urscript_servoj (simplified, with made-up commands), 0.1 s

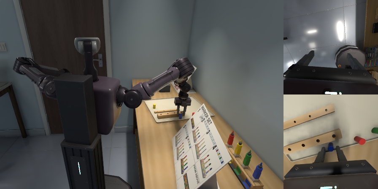R joints -17 126 -11 99 -54 30 -80, 407 -514 51, 0 0 -100, 19 -98 0, 36. L joints -34 116 18 114 -64 12 128, 404 381 3, 0 0 -100, 0 -100 0, 110. Torso joints 580. Base. Camera -757 -399 706, 90 14 -41, 17 -99 2
right: servoj([-0.2970, 2.2076, -0.1837, 1.7277, -0.9428, 0.5184, -1.4005])
right: rq_move(173)
left: servoj([-0.5962, 2.0203, 0.3156, 1.9876, -1.1230, 0.2080, 2.2377])
left: rq_move(0)
set_torso([0.580])
set_base([0.000, 0.000, 0.0000])

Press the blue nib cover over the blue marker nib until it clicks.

right: servoj([-0.3300, 2.1906, -0.1763, 1.7222, -0.9218, 0.4945, -1.3954])
